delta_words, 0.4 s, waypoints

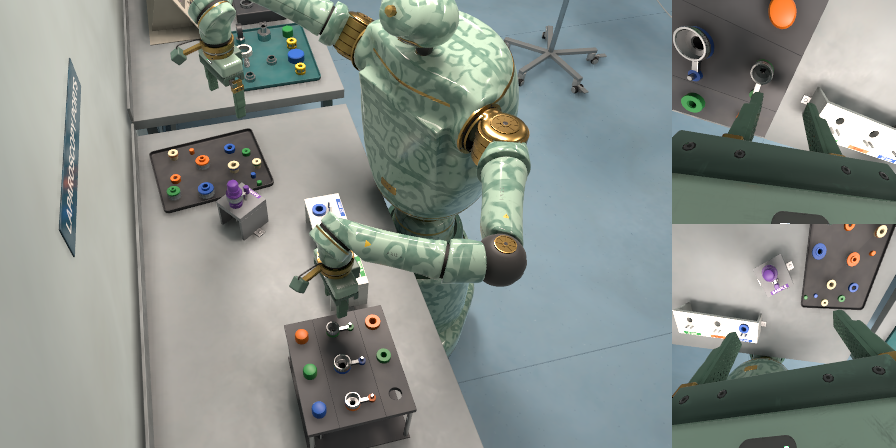R -244 866 1101, 0 100 0, -59 0 80, 110. L -1 1058 691, 0 100 1, -40 0 92, 49. Base. Camera 1254, 0 76 65, 100 0 0

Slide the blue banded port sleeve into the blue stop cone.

R right 0 L right 14 up 1 near 116 cw 3 B500500500
